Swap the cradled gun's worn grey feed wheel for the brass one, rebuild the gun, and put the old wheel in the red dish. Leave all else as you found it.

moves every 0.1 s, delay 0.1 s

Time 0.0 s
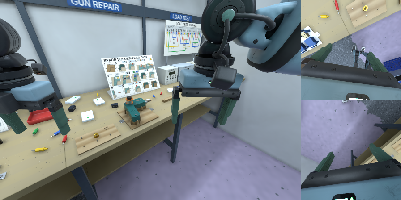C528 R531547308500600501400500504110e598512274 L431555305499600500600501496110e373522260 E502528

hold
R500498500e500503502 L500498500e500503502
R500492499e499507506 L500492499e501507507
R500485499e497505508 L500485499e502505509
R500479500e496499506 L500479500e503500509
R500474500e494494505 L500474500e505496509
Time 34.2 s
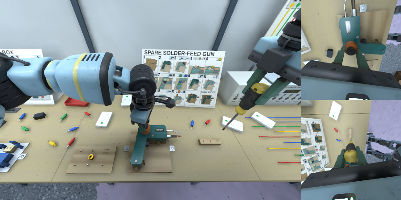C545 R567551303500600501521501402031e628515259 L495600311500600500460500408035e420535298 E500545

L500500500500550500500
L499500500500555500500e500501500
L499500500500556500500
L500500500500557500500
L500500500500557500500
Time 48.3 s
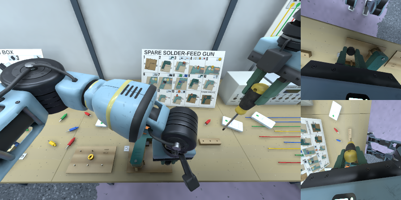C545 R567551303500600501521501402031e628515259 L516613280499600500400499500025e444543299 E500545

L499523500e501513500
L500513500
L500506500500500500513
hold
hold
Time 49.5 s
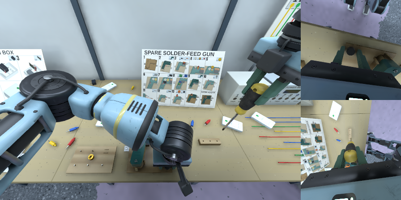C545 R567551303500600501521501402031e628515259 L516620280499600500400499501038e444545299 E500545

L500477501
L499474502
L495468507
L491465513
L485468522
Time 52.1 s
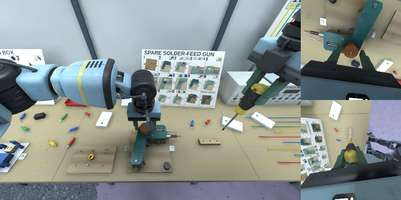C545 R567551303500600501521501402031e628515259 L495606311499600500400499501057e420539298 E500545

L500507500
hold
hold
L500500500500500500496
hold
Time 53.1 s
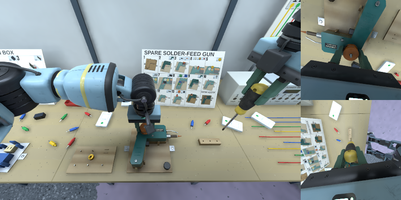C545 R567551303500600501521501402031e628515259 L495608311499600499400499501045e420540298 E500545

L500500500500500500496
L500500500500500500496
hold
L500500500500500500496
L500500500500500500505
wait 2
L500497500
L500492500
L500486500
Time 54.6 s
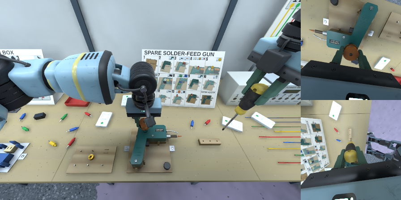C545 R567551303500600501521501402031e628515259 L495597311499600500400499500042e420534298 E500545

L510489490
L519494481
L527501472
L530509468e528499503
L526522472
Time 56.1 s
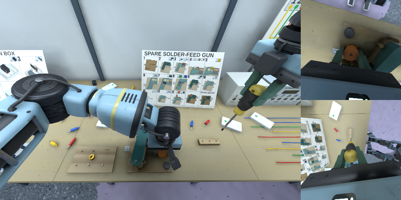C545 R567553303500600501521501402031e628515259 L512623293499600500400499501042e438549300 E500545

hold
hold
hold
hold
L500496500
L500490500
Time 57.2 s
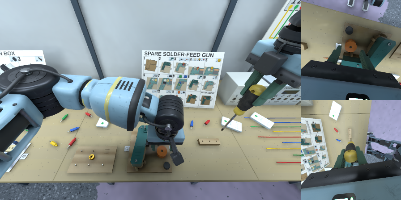C545 R567553303500600501521501402031e628515259 L511608293499600500400499504057e436541300 E500545

R487500500500498500500 L484459501500519500500
R472499501500496500500 L477460501499524500500
R459499502500493500500 L470464502499527500500
R450500502500492500500 L462474503500528500500
R445500502500491500500e462485528 L455485503500529500500e456493489
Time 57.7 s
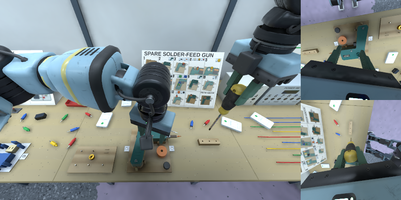C545 R550553304500600501531501405031e618511270 L497588294500600500412500548057e420531297 E500545

R444500502500491500500e458485527 L451493503499529501500
R444500502500491501500e456488525 L449496503499528501500
R445500502500491501500 L448498504500528500500
R446501502500491500500 L448499504500529500500
R448504502501491500500 L448498504500529500500
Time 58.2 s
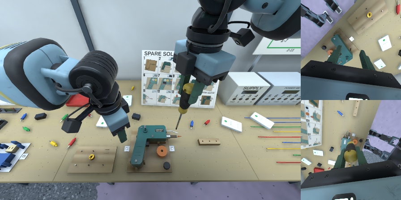C545 R519553305500600500547500412031e593505283 L469585297500600500450500587057e393533286 E500545

R454510502501492501500 L448498504500529500500
R468518501500494501500 L450498504500528500500e462503466
R481523501500496500500 L455498503500525501500
R492519501 L467498502500519501500
R498511501 L479499501499512500500
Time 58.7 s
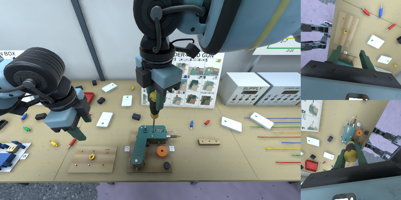C545 R504562306500600501555501417031e579508290 L444585299500600500496500600057e373536270 E500545

R501505500 L490500501499506500500
hold
hold
hold
hold
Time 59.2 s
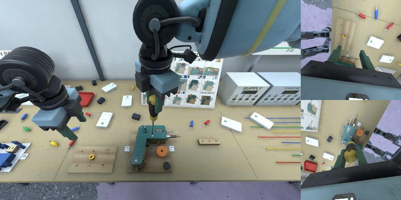C545 R504563306500600501555501417031e579509290 L441585299500600499501501600057e371537268 E500545

R500501500500491500500
R499503500501481500500
R499506500501468499500
R499507499501458499500
R499507499500461500500
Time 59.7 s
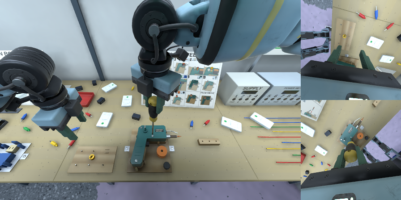C545 R503566306501600502587501450031e579513292 L441585299499600499501501600057e371537268 E500545

R500507500500469500500
R500506501500478500500
R500505500500481500500e501504501
R499503499500472500500e501504501
R499503499499461500500
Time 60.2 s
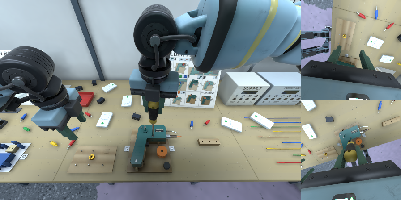C545 R503568306500600503600500500031e579516293 L441584299499600499501501600057e371537268 E500545

R499502499499452500500
R500502499499446500500
R500502499499444500500
R500502499499444500500e499510503
R500502499499444500500
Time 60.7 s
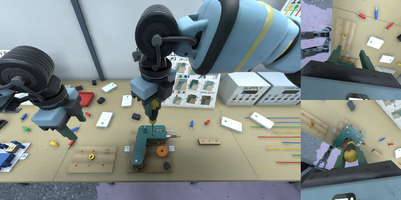C545 R503568306498600502554499584031e579522295 L441584299499600499501501600057e371537268 E500545

R501502499499444499500
R501502499499444499500
R501502499499443499500
R501502500500443499500e498507502
R501502500500444499500
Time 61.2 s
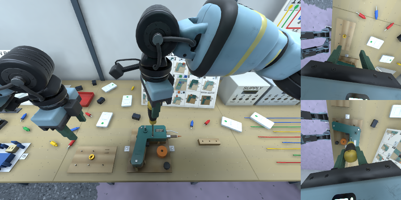C545 R503568306498600501452499588031e579528296 L441584299499600499501501600057e371537268 E500545

R501502500500444499500
R501502500500444499500
R501502501500444500500
R501502501500444500500e498504501
R500502501500445500500e499493499
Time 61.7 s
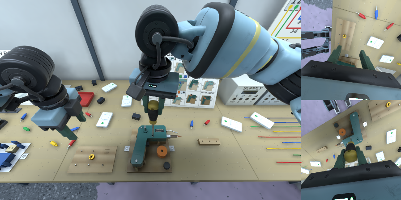C545 R503568306500600499400500499031e577531297 L441584299499600499501501600057e371537268 E500545

R500502500501448500500e501490498
R500500500501458500500e502489498 L500500500
R500498501500472500500e501491499
R500495501500494500500
R500491500501515500500
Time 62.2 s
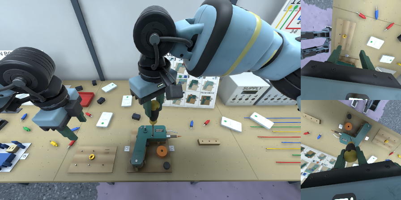C545 R503567306501600500419501442031e578527296 L441585299500600499501501600057e371537268 E500545

R499492500500534500500e502489497
R499493500500548500500e501485496
R500495500500554500500
R500497500500555501500
R500500500500556501500
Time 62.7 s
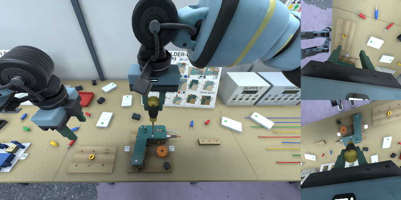C545 R503564306500600500403500525031e579520295 L441584299500600499501501600057e372537268 E500545

R500500500500556500500e501488496
R500499500500556500500
R499499501500556500500
R500500500500553500500e500487495
R500500500500552500500
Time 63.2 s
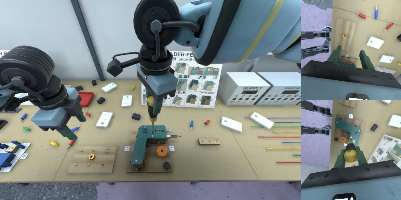C545 R503564306499600501473499596031e579514292 L441584299499600499501501600057e371537268 E500545

R500500500500553500500e501493497
R500500501500555500500
R500500501500556500500
R500499501500556500500
R500499500500556500500e498483492
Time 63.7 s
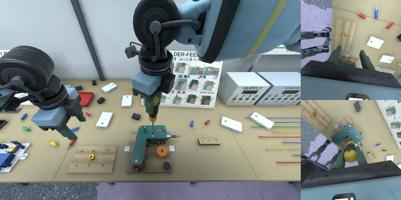C545 R503564306499600502570500571031e579509290 L441584299499600499501501600057e371537268 E500545

R501499500501556500500
R501500500500556500500
R500500500500556500500
R500499501500556500500e494482491
R500499500500556500500
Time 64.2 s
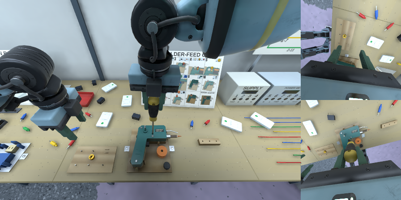C545 R503564306500600502596500472031e577500286 L441584299499600499501501600057e371537268 E500545

R501500500500555500500
R501500500500551500500
R500499500500540500500e497493495
R500499499500526500500e500501500
R501500500500513500500
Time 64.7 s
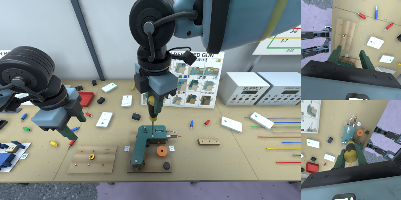C545 R503564306501600502545501411031e575495283 L441584299499600499501501600057e371537268 E500545

R500500500500505500500
hold
hold
hold
R500502500
R500504500
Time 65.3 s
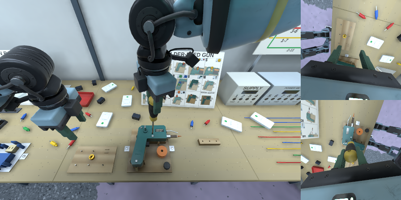C545 R503564306501600502541501409031e575495283 L441584299499600499501501600057e371537268 E500545

R500507500
R500509499500499500500
R500508499500493500500
R500505500500485500500
R499503500500471500500
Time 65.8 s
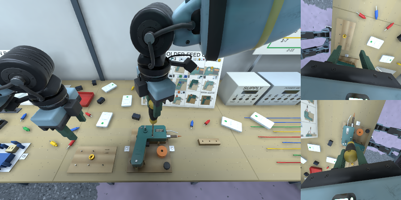C545 R503568306502600502548501412031e575497284 L441584299499600499501501600057e371537268 E500545

R499502500500458501500
R499502501499450501500
R500502501499446501500
R500502500499444501500
R499502499499443500500e504514507
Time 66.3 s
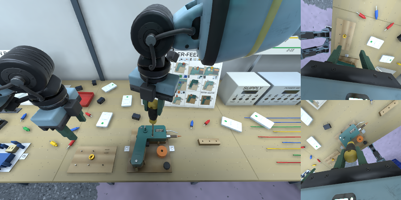C545 R503568306500600503598500479031e578506289 L441584299499600499501501600057e371537268 E500545

R499502499499444500500
R499502500499444500500
R500502500499444500500
R500502499499443500500e503514505
R500502499499443500500
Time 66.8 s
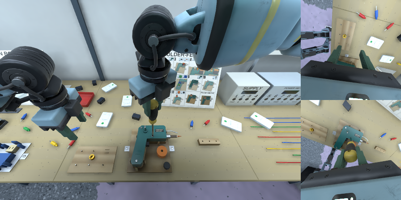C545 R503568306499600502565499576031e579513292 L441584299500600499501501600057e371537268 E500545

R500502499499443500500
R500502500499444500500
R501502500499444500500e500511504
R501502500500443500500
R500502500500443500500
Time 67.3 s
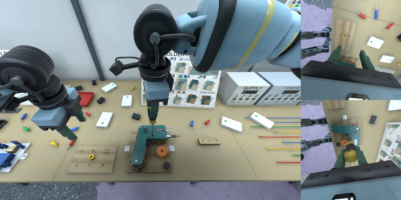C545 R503568306499600501464499593031e579520295 L441584299500600499501501600057e371537268 E500545

R500502500500444500500
R500502500500444500500
R500502500500444500500e500508502
R500502500500443500500
R500502500500443500500
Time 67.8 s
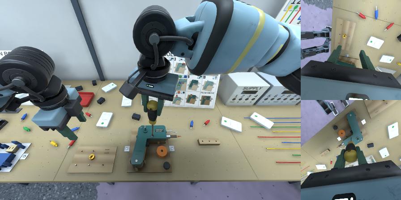C545 R503568306500600500401500513031e578525296 L441584299499600499501501600057e371537268 E500545

R500502501500444501500
R500502501500445501500
R500502500500448501500e500505501
R500500500500458501500
R500498500500472501500
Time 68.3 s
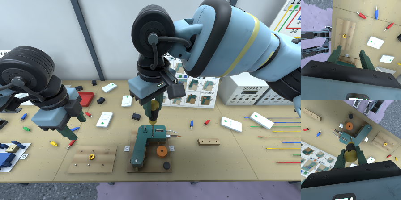C545 R503568306502600501436502423031e577529297 L441584299499600499501501600057e371537268 E500545

R499495500500495501500
R499491500500517501500e500491499
R499491500500535500500e502476494
R500494500500548500500e503477494
R500496500500554500500e503484495
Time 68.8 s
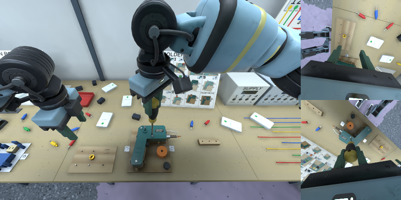C545 R503564305501600500421501439031e578522295 L441584298499600499501501600057e371537268 E500545

R500497500500555501500
R500500500500556500500
R499499501500556500500
R499500501500556500500e501486495
R500499500500556501500
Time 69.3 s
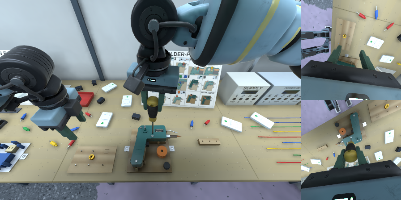C545 R503564306500600500408500539031e578515293 L441584299499600499501501600057e371537268 E500545

R500499500500554501500
R500500501500552500500e500495498
R500500501500552500500
R500500501500554500500
R501499501500556500500e499486494
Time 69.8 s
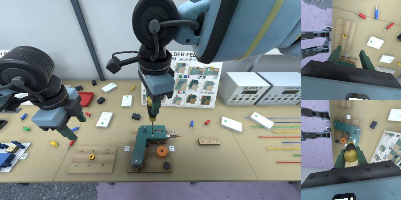C545 R503564306498600501486499599031e579511291 L441584299499600499501501600057e371537268 E500545

R501499500500556500500
R500500500500556500500e497483492
R500500500500556500500
R500499501500556500500
R501499500500556500500
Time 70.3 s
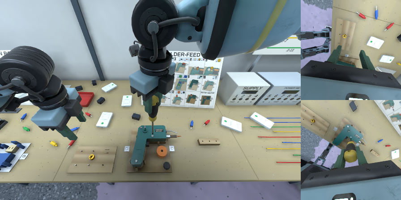C545 R503564306499600502580500560031e578502287 L441584299499600499501501600057e371537268 E500545

R501500500500556500500e495482490
R501500500500556500500
R501499500500554500500
R501499499500551500500
R500500499500540500500
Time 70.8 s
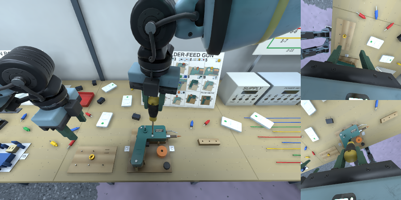C545 R503564306500600502592501460031e575494282 L441584299499600499501501600057e371537268 E500545

R500500500500526500500e498499499
R500500500500513500500
R500500500500504500500
R500499500
R500499500500500500500
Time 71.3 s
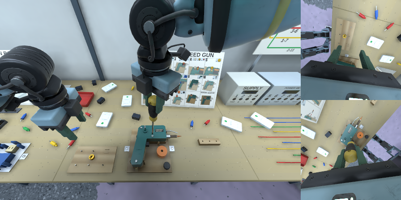C545 R503564306501600502573501431031e574493281 L441584299499600499501501600057e371537268 E500545

hold
hold
R500502500e502506504
R500504500e503509507
R500507500e503510507
R500509500500499500500e502510507
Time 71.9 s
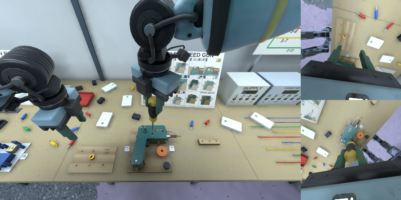C545 R503566306501600502573501431031e575496284 L441584299500600499501501600057e371537268 E500545

R500509500500493500500
R500505500500485500500
R500503500500471500500
R499501500500459500500
R499502500499451500500
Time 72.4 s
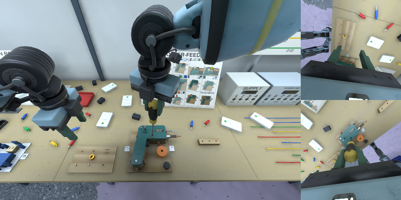C545 R503568306501600503594500467031e576502287 L441584299499600499501501600057e371537268 E500545

R500502500499446500500
R500502499499444501500e506514506
R500502499499444500500
R500502499499444500500
R500502499499443500500
